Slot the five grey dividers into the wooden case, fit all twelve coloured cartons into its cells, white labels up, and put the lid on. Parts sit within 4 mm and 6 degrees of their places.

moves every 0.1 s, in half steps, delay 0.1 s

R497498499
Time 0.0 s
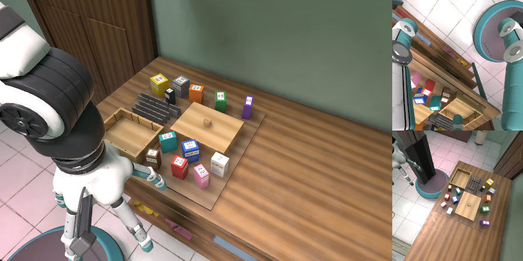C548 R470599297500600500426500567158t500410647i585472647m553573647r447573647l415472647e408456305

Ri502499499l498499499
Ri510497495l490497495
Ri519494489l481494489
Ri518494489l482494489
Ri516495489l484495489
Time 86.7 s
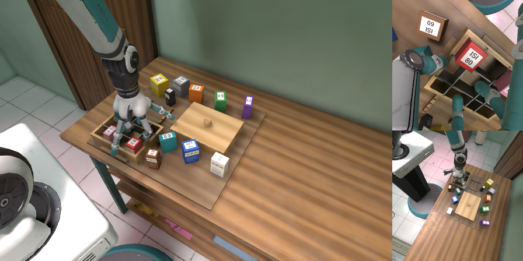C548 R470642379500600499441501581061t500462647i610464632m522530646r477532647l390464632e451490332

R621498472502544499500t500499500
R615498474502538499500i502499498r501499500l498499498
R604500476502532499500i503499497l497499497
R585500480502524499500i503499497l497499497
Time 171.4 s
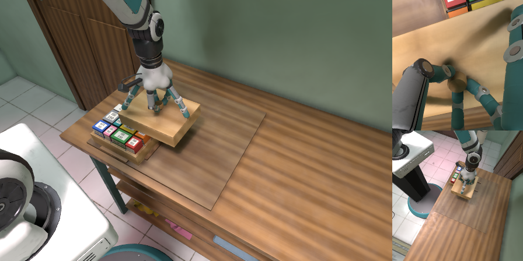C548 R469628395501600500517500599021t500481645i599468641m511515646r489515646l407470644e449489330

R385498485i496501502l502500501
R403504488i495502503
R426512489i494502503l502500501
R458530494
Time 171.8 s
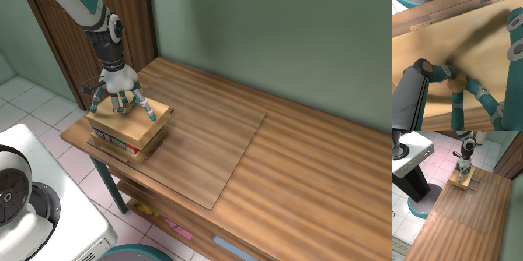C548 R447630392501600500517500599021t500481645i595469643m511515646r489515646l408470644e441487329

R486540497i496501502
R502528499i496501502
R502508499
R501498497
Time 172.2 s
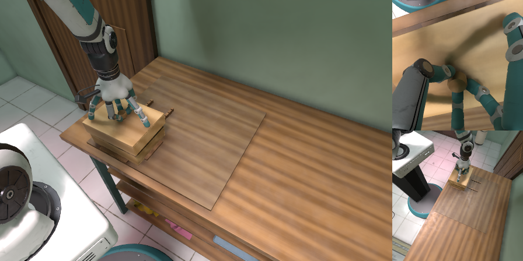C548 R446636392500600500517500599021t500481645i590470645m511515646r489515646l409470645e440490334

hold
R501498497
R502506499501502502500
R502514499501502504500
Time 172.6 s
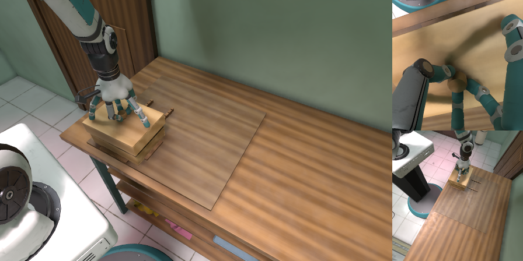C548 R446636392500600500518500598021t500481645i589471645m511515646r489515646l409470645e441490334

R501514497
R499510498
R499508498
R501508497
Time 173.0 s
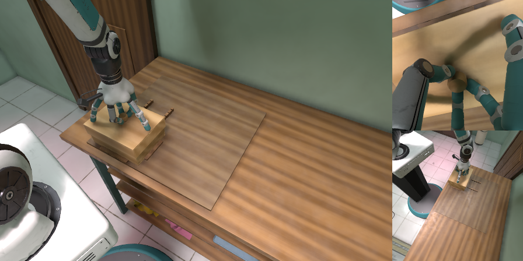C548 R445640393498600500518500598021t500481645i589471645m511515646r489515646l409470645e441492337

R501508497
R501508497
R501508497
R501506497
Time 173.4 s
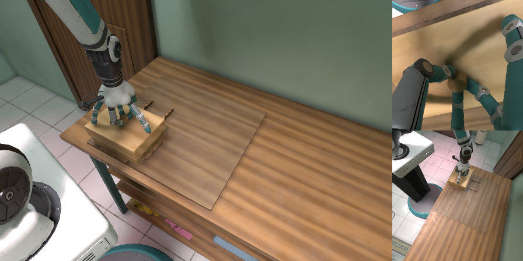C548 R446642393498600500518500598021t500481645i589471645m511515646r489515646l409470645e441493338

hold
Rm490486491r509484490
hold
hold
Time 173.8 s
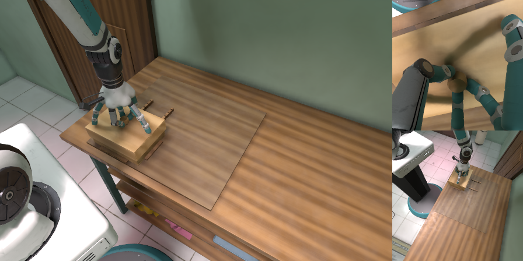C548 R446642393498600500518500598021t500480645i589471645m510515646r489515646l409470645e441493339

R501500497t500510495m495493496r505492495
Rt500501500m500499500r501500500
R501498497t500499500m501500500r500501500
R501494497m501501500
R501474497t500500499r500501499
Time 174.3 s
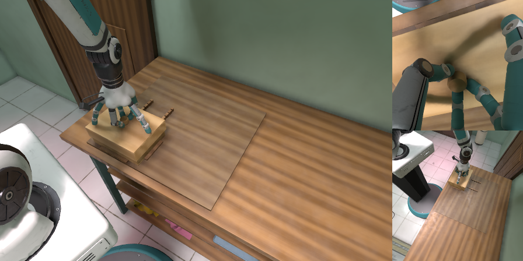C548 R446642393498600500518500598025t500478646i589471645m512516647r488516647l409470645e441493338

R498448497t500500499m500501499r499501499
R496420493t500496499i502500499m503504499r497504499l499500499
R492404488t500491500i512496493m506508500r494508500l489496493
R482406476t500488501i515495491m508510501r493510501l484495490
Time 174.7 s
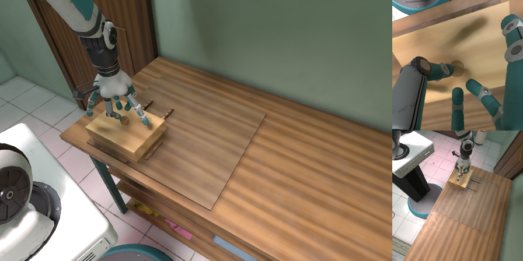C548 R445627392498600501518500598033t500475645i592470644m514519646r486520645l407470643e440486326

R473420467t500487501i516495490m508511501r492511501l483495488
R470450465t500487501i512496491m508511501r492510501l489497491
R473476467t500488500i509497493m507510500r492510500
R484492479t500492500i506498495m506508500l493498494
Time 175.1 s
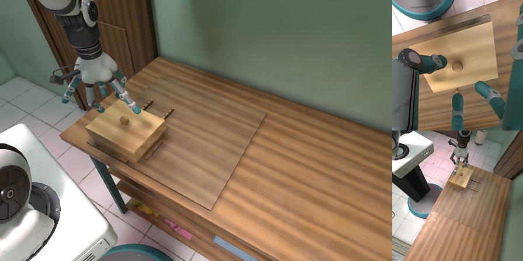C548 R439615385498600501518500598064t500459647i609464633m523532647r477532647l393466635e437480313

Rr497505500
R501500497
Rl497499497
Ri501500499
